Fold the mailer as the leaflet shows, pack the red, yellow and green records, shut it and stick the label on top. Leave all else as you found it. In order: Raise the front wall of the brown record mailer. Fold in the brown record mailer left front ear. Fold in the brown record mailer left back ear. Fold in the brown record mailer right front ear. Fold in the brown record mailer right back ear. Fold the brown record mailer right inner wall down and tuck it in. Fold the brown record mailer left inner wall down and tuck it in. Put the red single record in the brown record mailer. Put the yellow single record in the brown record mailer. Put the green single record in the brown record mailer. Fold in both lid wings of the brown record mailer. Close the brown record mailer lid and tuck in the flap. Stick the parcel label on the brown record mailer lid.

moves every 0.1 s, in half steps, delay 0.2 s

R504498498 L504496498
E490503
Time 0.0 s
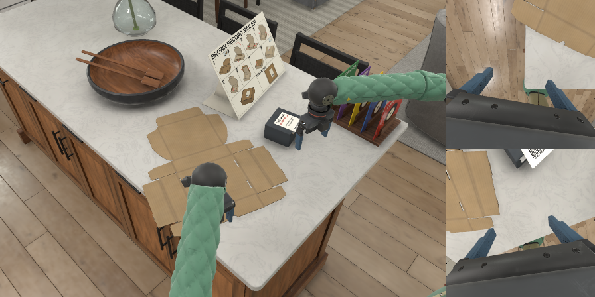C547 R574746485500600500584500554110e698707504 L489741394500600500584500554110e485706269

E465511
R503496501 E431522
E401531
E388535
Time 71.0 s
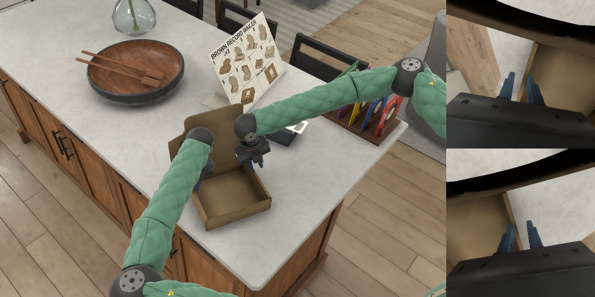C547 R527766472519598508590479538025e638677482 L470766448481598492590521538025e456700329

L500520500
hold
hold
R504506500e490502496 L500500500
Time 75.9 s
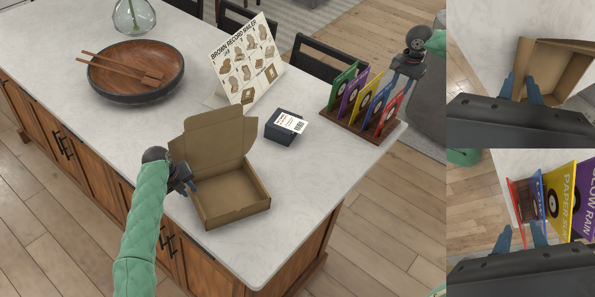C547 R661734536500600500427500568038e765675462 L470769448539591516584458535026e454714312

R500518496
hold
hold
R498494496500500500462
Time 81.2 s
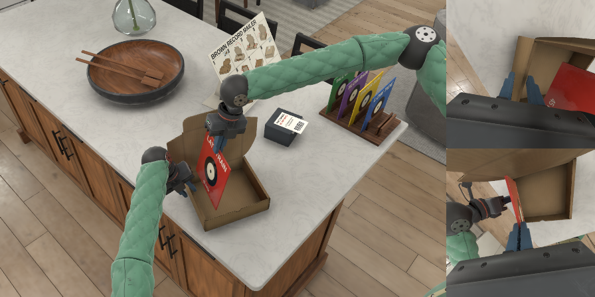C547 R493718448476597490589526537003e631645473 L470769448539591516584458535026e454713311

R506498502
hold
hold
hold
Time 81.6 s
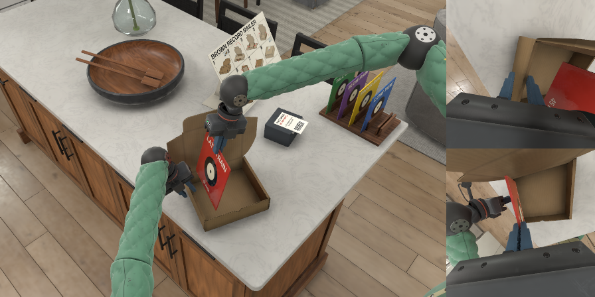C547 R493719448476597490589526537003e631645474 L470769448539591516584458535026e454713312

hold
R485516505
R469538511 L503496499
R470558509e449552491
R483562504e461546494
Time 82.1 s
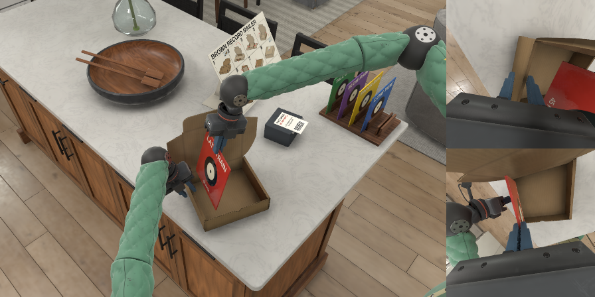C547 R491721449476597490589526537003e628649473 L470769447539591516584458535026e454713311

R495566497e471548498
R500564496e472550499
R502552497
R503532499500500500540
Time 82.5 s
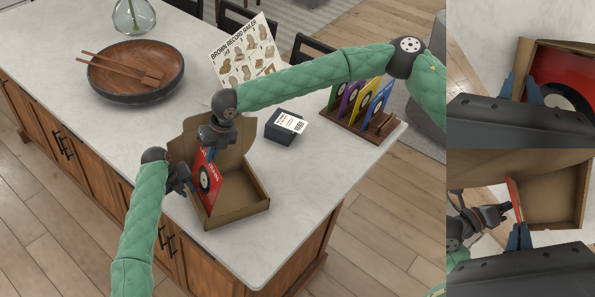C547 R487735449476597490589526537003e624655473 L470769448539591516584458535026e454713312

R503514499500500500540
R504502498500500500535
hold
R509500501
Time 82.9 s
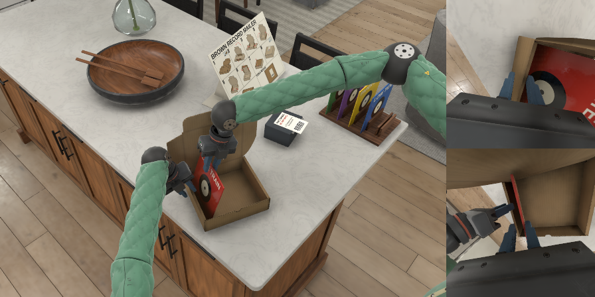C547 R487742449476597490589526537041e623658473 L470769448539591516584458535026e454713312

R532514513
R558532525e532526520
R571546531e543530525
R567548526e535536523
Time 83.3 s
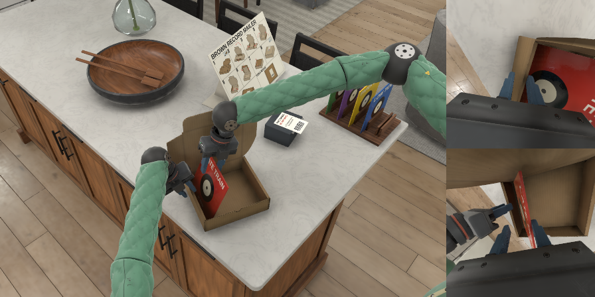C547 R491744451476597490589526537044e628659476 L470769448539591516584458535026e454713312

R563558524e534542521
R555564521e524546518
R546570517e519550515
R542576515e510552511
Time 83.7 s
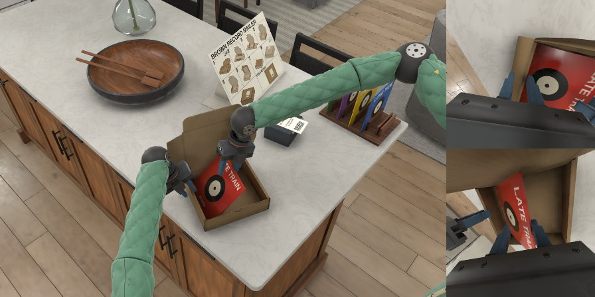C547 R504756456476597490589526537044e638664481 L470769448539591516584458535026e454713311

R535578513502500497500
R527576510503500495500
R518562505503500492500
R512542503504500490500
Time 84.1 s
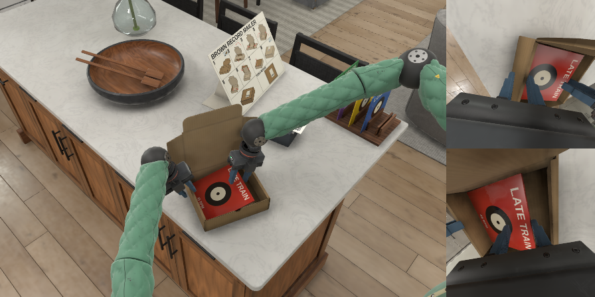C547 R512772459478597491589524538044e641672483 L470769448539591516584458535026e454713311

R509520501506500487500e459510486
R509504501508500488500
R508488503
R509484501
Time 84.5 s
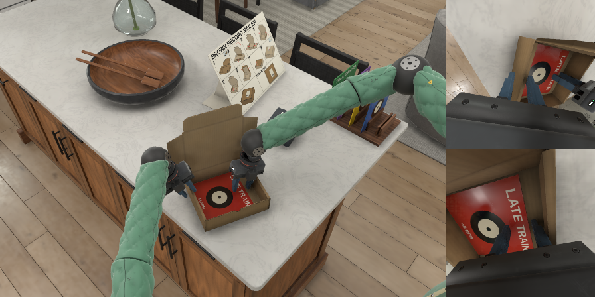C547 R514781460485599493591516538044e636672481 L470769448539591516584458535026e454713311

R506486502
hold
hold
hold
